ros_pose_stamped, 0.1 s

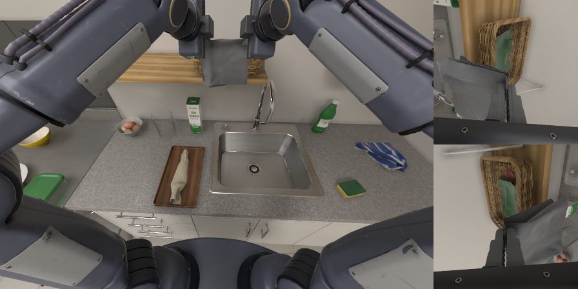R 550 -59 566, 86 22 -46, -47 0 -88, 3. L 549 53 565, 86 -20 -47, 47 0 88, 3. Base. Head 3 48. Camera 54 -3 695, 67 4 -74, 5 -100 0
right_pose: {position: {x: 0.5504, y: -0.0590, z: 0.5656}, orientation: {x: -0.642, y: 0.563, z: -0.295, w: 0.429}}
right_gripper: {position: 0.0028}
left_pose: {position: {x: 0.5492, y: 0.0528, z: 0.5654}, orientation: {x: 0.641, y: 0.567, z: 0.300, w: 0.421}}
left_gripper: {position: 0.0030}
base: {forward: 0.0000, left: 0.0000, turn_left: 0.000}
head: {pan: 0.051, tilt: 0.835}

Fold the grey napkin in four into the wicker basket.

right_pose: {position: {x: 0.5478, y: -0.0519, z: 0.5669}, orientation: {x: -0.642, y: 0.562, z: -0.296, w: 0.428}}
right_gripper: {position: 0.0024}
left_pose: {position: {x: 0.5466, y: 0.0614, z: 0.5665}, orientation: {x: 0.640, y: 0.567, z: 0.300, w: 0.423}}
left_gripper: {position: 0.0000}
base: {forward: -0.0006, left: 0.0015, turn_left: 0.000}
